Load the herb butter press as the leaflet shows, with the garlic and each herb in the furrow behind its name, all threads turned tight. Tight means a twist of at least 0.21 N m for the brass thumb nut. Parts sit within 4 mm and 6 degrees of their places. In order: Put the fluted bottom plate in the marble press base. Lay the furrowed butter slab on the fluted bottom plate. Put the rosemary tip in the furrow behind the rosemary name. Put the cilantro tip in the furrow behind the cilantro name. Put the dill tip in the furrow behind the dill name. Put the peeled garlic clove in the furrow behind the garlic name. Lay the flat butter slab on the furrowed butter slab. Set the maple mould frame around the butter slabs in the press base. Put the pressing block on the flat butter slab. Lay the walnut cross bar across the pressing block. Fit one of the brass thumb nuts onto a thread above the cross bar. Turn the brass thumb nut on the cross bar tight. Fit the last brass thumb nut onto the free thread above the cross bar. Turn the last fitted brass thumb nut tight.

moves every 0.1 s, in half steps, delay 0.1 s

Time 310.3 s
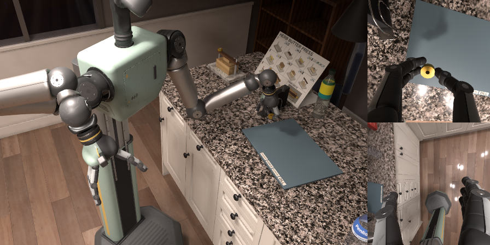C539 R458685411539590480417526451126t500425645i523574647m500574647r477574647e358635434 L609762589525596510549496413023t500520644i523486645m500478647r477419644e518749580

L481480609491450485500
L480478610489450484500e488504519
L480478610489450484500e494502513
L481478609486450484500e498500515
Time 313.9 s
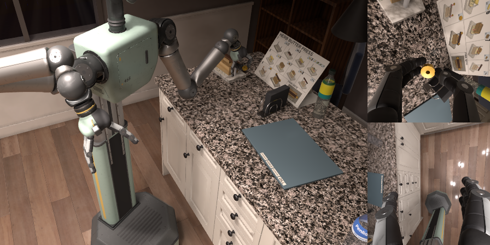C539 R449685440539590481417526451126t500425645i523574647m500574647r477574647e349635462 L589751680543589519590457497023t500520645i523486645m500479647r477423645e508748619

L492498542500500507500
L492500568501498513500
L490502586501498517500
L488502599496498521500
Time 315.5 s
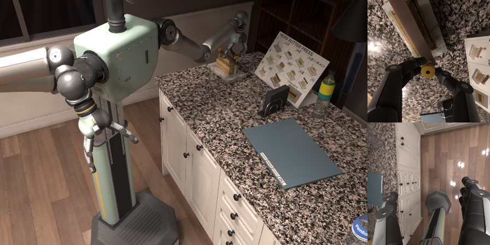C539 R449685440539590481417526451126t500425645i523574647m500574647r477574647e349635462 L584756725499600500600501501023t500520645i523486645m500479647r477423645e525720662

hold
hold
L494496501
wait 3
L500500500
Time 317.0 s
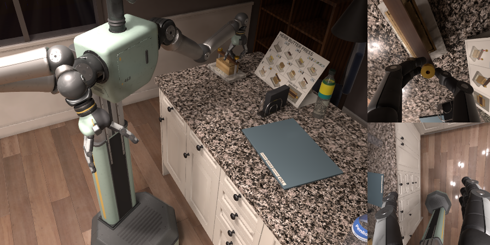C539 R449685440539590481417526451126t500425645i523574647m500574647r477574647e349635462 L585760726499600500600501501023t500520645i523486645m500479647r477423645e525720662

L497508501
L497508501
L497508501
L497508501
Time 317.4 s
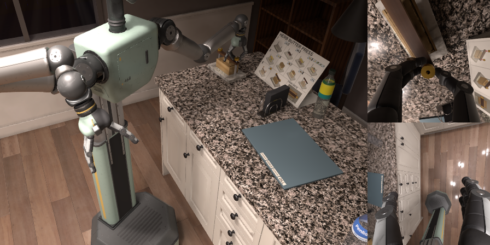C539 R449685440539590481417526451126t500425645i523574647m500574647r477574647e349635462 L585762726499600500600501501023t500520645i523486645m500479647r477423645e525720662

L496506502
L497498501
L496496502
hold
hold
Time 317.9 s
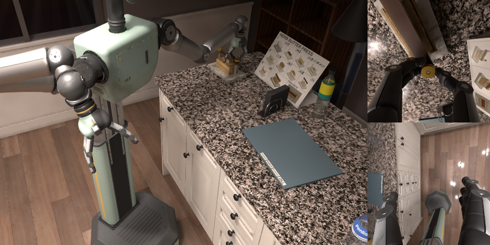C539 R449685440539590481417526451126t500425645i523574647m500574647r477574647e349635462 L585763726499600500600501501023t500521645i523486645m500480647r477423645e525721662

hold
hold
L496498502500506500500
L496498502498542499500t500491498i500502500m500510497
L496496502498582499500t500491497
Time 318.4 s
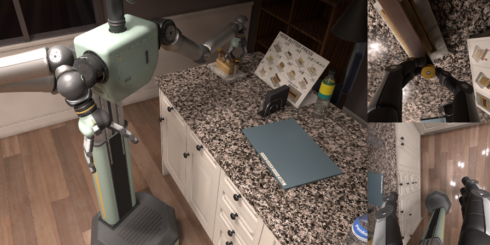C539 R449685440539590481417526451126t500425645i523574647m500574647r477574647e349635462 L585763726499600500600501495023t500521645i523486645m500480647r477423645e525721662

L496498502501600498500m500510496
L496498502501604498500
L497496501501604498500m500510497
L497496501501606498500
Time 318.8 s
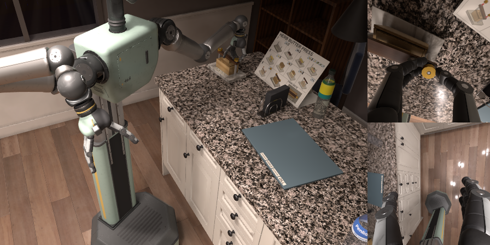C539 R449685440539590481417526451126t500425645i523574647m500574647r477574647e349635462 L585763726500600500563500423023t500521645i523488645m500481646r477423645e526719662

L496498502500606500500e509480513
L496498502500604500500
L497496501501604498500
L497496501501606498500e504472519
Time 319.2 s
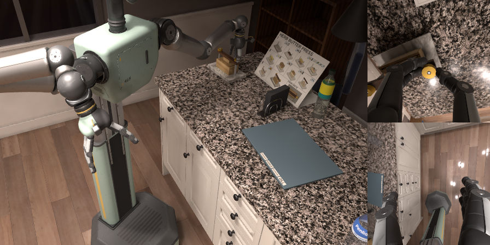C539 R449685440539590481417526451126t500425645i523574647m500574647r477574647e349635462 L585763726499600500500500400023t500521645i523488645m500481646r477423645e527716664

L496498502500606500500
L496496502500606500500
L497496501501604498500
L497496501501604498500e497462531
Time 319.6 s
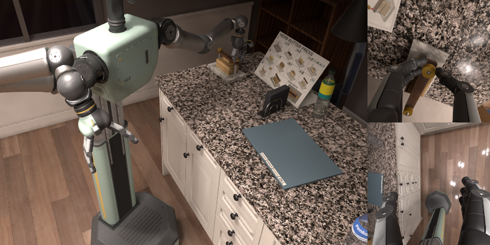C539 R449685440539590481417526451126t500425645i523574647m500574647r477574647e349635462 L585763726499600500430500429023t500521645i523488645m500481646r477423645e528710668

L496496502500606500500
L496496502500606500500
L497496501500604500500
L497496501499604497500
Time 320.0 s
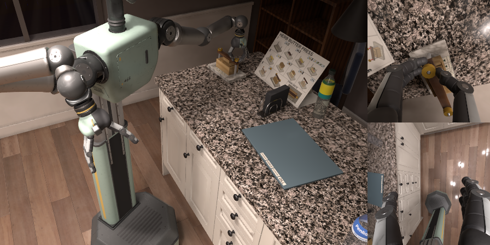C539 R449685440539590481417526451126t500425645i523574647m500574647r477574647e349635462 L584763726499600501400499500023t500521645i523488645m500481646r477423645e527702675

L499496502499606497500
L499496502501606498500
L499496502501604498500
L499496502501604498500
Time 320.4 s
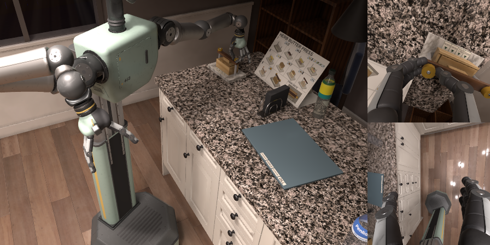C539 R449685440539590481417526451126t500425645i523574647m500574647r477574647e349635462 L584763726500600500436500577023t500521645i523488645m500480647r477423645e526694679

L499496502501606498500e501482506
L500496500501606498500
L500496500501606498500
L498496499501604498500
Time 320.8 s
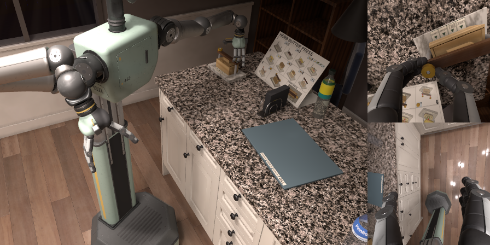C539 R449685440539590481417526451126t500425645i523574647m500574647r477574647e349635461 L584763726500600500500500600023t500520645i523488645m500480647r477423645e526691680

L498496499501602498500e503488502
L498496499501602498500
L498496499501602498500
L498496499501606498500e503490499
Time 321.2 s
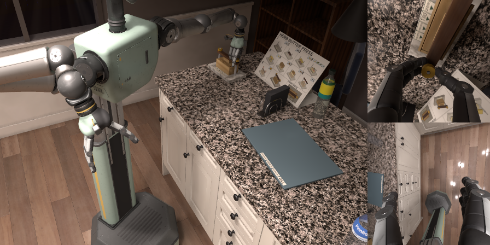C539 R449685440539590481417526451126t500425645i523574647m500574647r477574647e349635462 L584763727500600500577500564023t500520645i523488645m500480647r477423645e527687681

L498496499503604499500
L497496498501596498500
L497496498500560500500
L497496498500522500500
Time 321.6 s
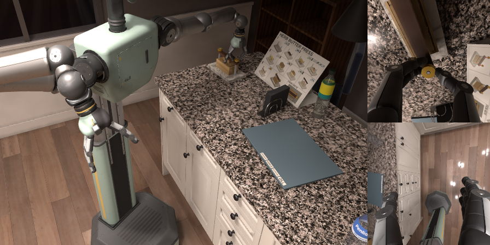C539 R449685440539590481417526451126t500425645i523574647m500574647r477574647e349635461 L585763726499600500600501504023t500521645i523488645m500480647r477423645e527685681

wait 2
Lt500495499m500505499
Lt500499500m500500501
Lt500501500i500499500m500499500
hold
Lt500501499i500498500m500499499
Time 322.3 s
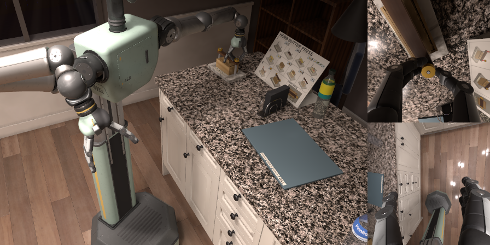C539 R449685440539590481417526451126t500425645i523574647m500574647r477574647e349635461 L584763726499600500600501503026t500522646i523488645m500478647r477423645e527685681

Li500498500
Lt500505500i500494501m500495500r500498499
Lt500509500i500488501m500492500r500488494
Lt500508500i500487501m500494500r500486492
Lt500504500m500497500r500486492
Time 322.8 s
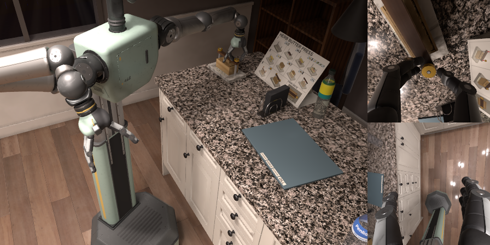C539 R449685440539590481417526451126t500425645i523574647m500574647r477574647e349635461 L584763726499600500600501503039t500529645i523477646m500472647r477413641e527685681

Li500495501r500487491
Lr500490492
L498496499500474500500r500492494
L498496499500426500500i500499500e494514501
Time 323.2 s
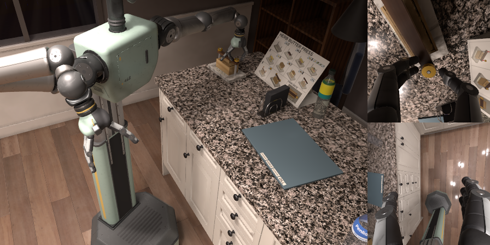C539 R449685440539590481417526451126t500425645i523574647m500574647r477574647e349635461 L584763726499600500600501505041t500530645i523472647m500471647r477401632e527685681

L497498501500394500500
L496500500499386502500
L497496498499384502500
L497496498500382500500e498516496
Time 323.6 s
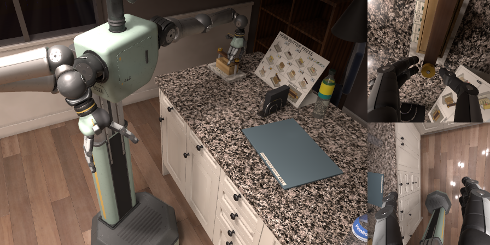C539 R449685440539590481417526451126t500425645i523574647m500574647r477574647e349635461 L584763726499600500559501581041t500530645i523471647m500471647r477398629e527687681

L498496499500382500500
L498498499500384500500e498518496
L497498498499384502500e496522495
L497498498499380502500
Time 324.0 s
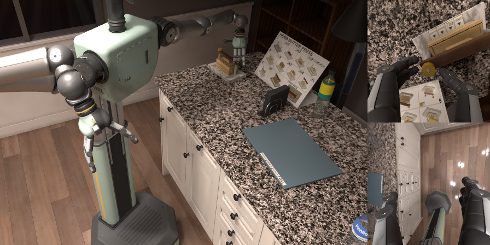C539 R449685440539590481417526451126t500425645i523574647m500574647r477574647e349635462 L585763726499600501486499599041t500530645i523471647m500471647r477398629e526690680

L497498501500382500500
L497498501500384500500e499526490
L496498500500382500500
L497498498500384500500
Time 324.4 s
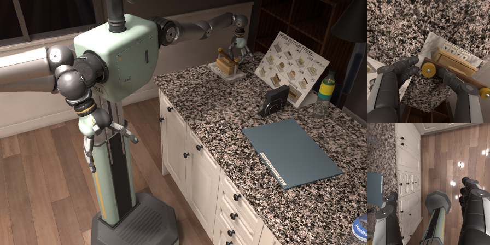C539 R449685440539590481417526451126t500425645i523574647m500574647r477574647e349635461 L584763727499600501409499541041t500530645i523471647m500471647r477398629e526697678

L498498499500382500500e505538477
L498498499500382500500
L498498499500382500500
L497498501500382500500
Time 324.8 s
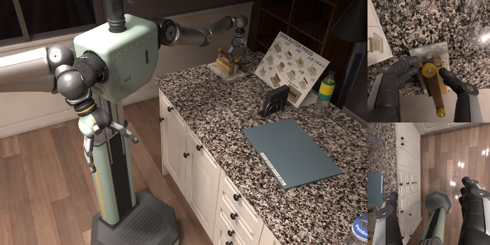C539 R449685440539590481417526451126t500425645i523574647m500574647r477574647e349635461 L584763726499600501407499465041t500530645i523471647m500471647r477398629e527703674

L497498501500384500500
L496498500500384500500
L497498501500384500500
L497498501500384500500
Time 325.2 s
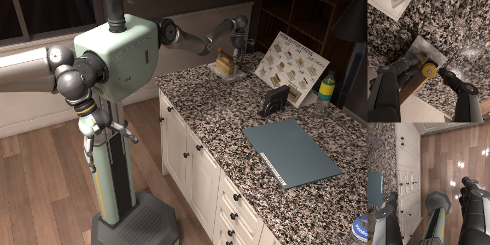C539 R449685440539590481417526451126t500425645i523574647m500574647r477574647e349635461 L584763726499600500480500402041t500530645i523471647m500471647r477398629e527714666

L497498501500384500500
L497498501500384500500
L497498501500382500500
L497498501502386501500
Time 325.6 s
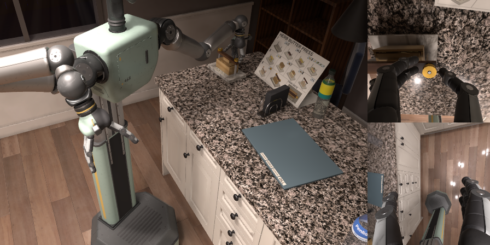C539 R449685440539590481417526451126t500425645i523574647m500574647r477574647e349635461 L585763726499600500554500416041t500530645i523471647m500471647r477398629e526718663

L497498501502384501500
L496498500500384500500
L496498500500384500500
L496498502500384500500
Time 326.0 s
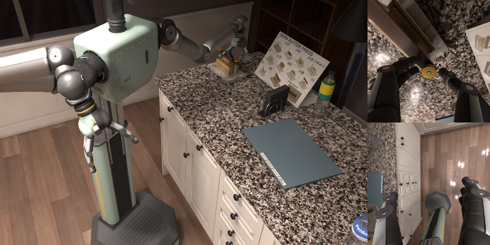C539 R449685440539590481417526451126t500425645i523574647m500574647r477574647e349635461 L584763726499600500600501500041t500530645i523471647m500471647r477398629e524721662

L496496502500384500500
L497496501500382500500e499498502
L497498501500410500500
L496498500500456500500
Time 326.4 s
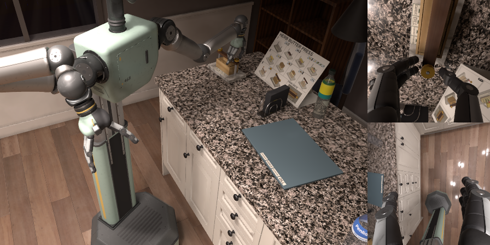C539 R449685440539590481417526451126t500425645i523574647m500574647r477574647e349635461 L585763726499600500574500568041t500530645i523471647m500471647r477398629e524720662

hold
hold
hold
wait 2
L498498499
